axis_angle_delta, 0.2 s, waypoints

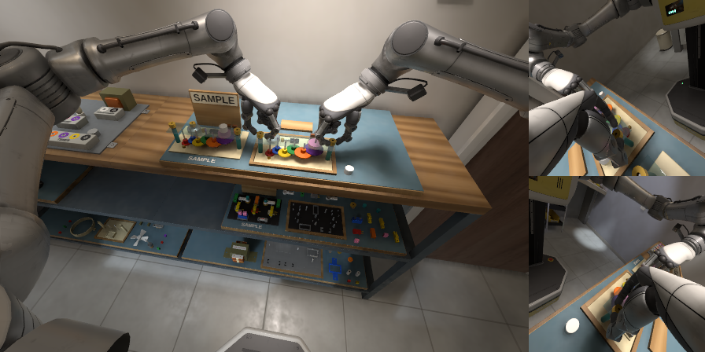R 597 -89 943, -1 -1 -100, -30 96 -1, 4, tips 17 36 122, 19 65 123, 7 47 75, -10 43 66. L 598 100 948, 0 1 -100, 30 95 1, 11, tips 17 -33 122, 18 -72 124, 7 -48 71, -11 -45 63. Base. Camera 135 12 1297, 67 11 -74, 16 -99 0

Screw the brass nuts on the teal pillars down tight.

right position: 0.0 0.1 0.1; rotation: 0.01 -0.02 -1.00 27.7; gripper: 0.0; thumb: 0.1 1.0 -0.3; index: 0.1 -0.7 -0.3; middle: 0.0 0.0 -0.3; ring: 0.0 0.0 -0.3
left position: 0.0 0.1 -0.1; rotation: 0.00 -0.01 1.00 27.7; thumb: 0.0 0.2 0.0; index: 0.0 0.1 0.0; middle: 0.0 0.0 0.2; ring: 0.0 0.1 0.2
base: 0.0 0.0 0.0
